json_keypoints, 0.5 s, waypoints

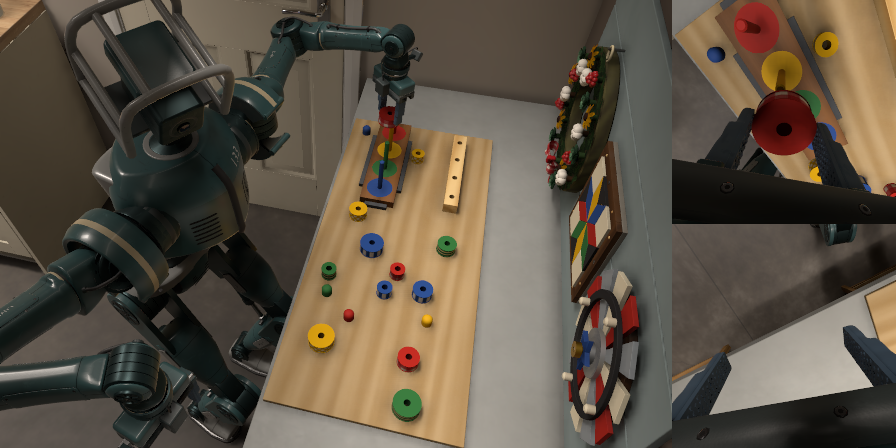R 291 -389 240, 0 0 -100, 0 100 0, 110. L 249 531 183, -1 -1 -100, 88 -48 0, 57. Base. Camera 660 -532 1121, -30 56 -78, 88 48 0
{"right": {"points": [291.2, -389.3, 359.7, 291.3, -454.2, 239.7, 291.2, -324.2, 239.8]}, "left": {"points": [250.1, 532.3, 303.4, 282.9, 513.2, 183.3, 215.4, 549.7, 183.6]}, "base": [0.0, 0.0, 0.000]}

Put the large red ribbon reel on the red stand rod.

{"right": {"points": [291.2, -389.3, 359.7, 291.2, -454.3, 239.7, 291.2, -324.3, 239.7]}, "left": {"points": [233.1, 624.9, 288.0, 263.2, 610.4, 167.9, 202.1, 638.6, 168.1]}}
